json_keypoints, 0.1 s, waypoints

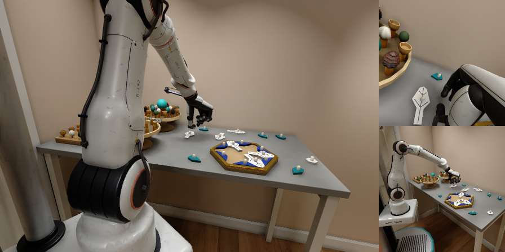R 620 288 55, 3 0 -100, 99 11 3, 7, tips 24 46 155, 25 87 156, 9 62 105, -14 57 94, -30 56 84. Base. Camera -46 -300 361, 68 66 -32, 70 -71 3
{"arm": {"points": [615.7, 287.4, 175.2, 606.0, 286.1, 54.8, 633.0, 289.0, 55.7], "thumb": [24.1, 46.1, 154.5], "index": [25.2, 87.4, 156.1], "middle": [8.9, 61.8, 105.0], "ring": [-13.9, 57.2, 93.7], "little": [-30.3, 55.7, 84.1]}, "base": [0.0, 0.0, 0.000]}

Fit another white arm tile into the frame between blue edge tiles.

{"arm": {"points": [612.8, 320.9, 164.1, 603.1, 320.4, 43.7, 630.0, 323.3, 44.6], "thumb": [24.8, 46.3, 154.3], "index": [24.9, 86.4, 156.1], "middle": [8.9, 62.0, 105.3], "ring": [-14.0, 57.5, 94.1], "little": [-29.9, 55.7, 84.1]}, "base": [-0.6, 0.0, 0.000]}
